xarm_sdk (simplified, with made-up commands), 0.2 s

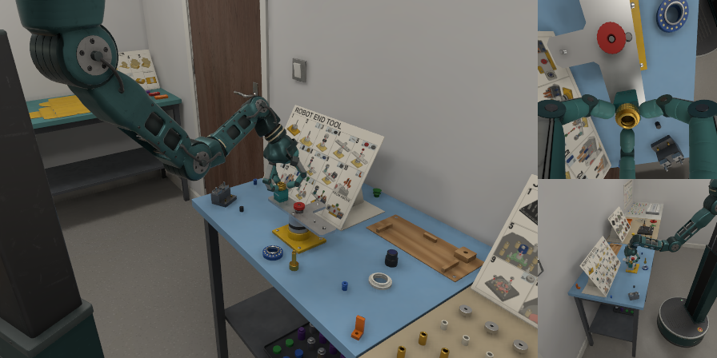R 581 -100 975, -1 0 -100, -40 92 0, 33, tips 0 -25 135, 22 13 137, -21 12 136. Base. Camera -353 -639 1529, 76 47 -44, 52 -85 -2
arm.set_servo_cartesian([581.4, -100.0, 975.4, 179.9, -0.3, -156.7])
arm.set_gripper_position(192)
arm.move_thumb(0.0, -25.3, 135.4)
arm.move_index(21.7, 12.5, 136.7)
arm.move_middle(-21.2, 12.2, 136.1)
base.move(0.0, 0.0, 0.0)

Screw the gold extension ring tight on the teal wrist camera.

arm.set_servo_cartesian([580.3, -100.6, 975.0, 180.0, -0.1, -130.0])
arm.set_gripper_position(194)
arm.move_thumb(0.0, -25.2, 136.3)
arm.move_index(22.2, 12.4, 136.6)
arm.move_middle(-21.4, 12.2, 136.0)
